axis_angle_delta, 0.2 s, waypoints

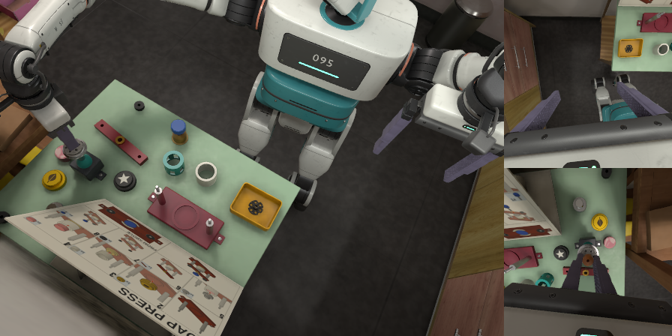R 505 -475 1013, 0 0 -100, -39 -92 0, 23. L 350 225 1220, 0 0 -100, 0 -100 0, 128. Camera 745 -13 1758, -43 -5 -90, -36 92 12

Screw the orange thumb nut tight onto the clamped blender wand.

right position: 0.0 0.0 -0.3; rotation: 0.00 0.00 -1.00 27.5; gripper: 0.0
left position: 0.0 0.0 0.0
